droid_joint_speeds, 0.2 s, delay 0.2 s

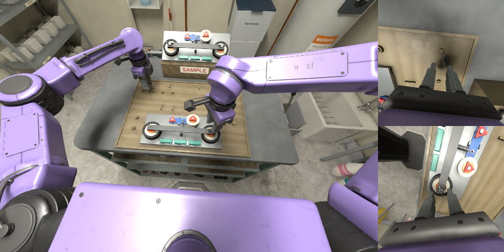R joints 131 32 66 124 94 86 -60, 357 -65 127, 0 0 -100, 91 42 0, 31. L joints 97 39 80 73 -50 -104 -30, 604 246 55, -1 0 -100, 100 -10 -1, 27. Torso joints 728. Base. Head 4 61. Camera 116 5 546, 48 3 -88, 7 -100 0

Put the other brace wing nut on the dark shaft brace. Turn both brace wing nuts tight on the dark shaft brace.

[0.00, 0.00, 0.00, 0.00, 0.00, 0.00, 0.00, 0.67, 0.00, 0.00, 0.00, 0.00, 0.00, 0.00, 0.00, 0.71, 0.000, 0.000, 0.000, 0.00, 0.00, 0.00]
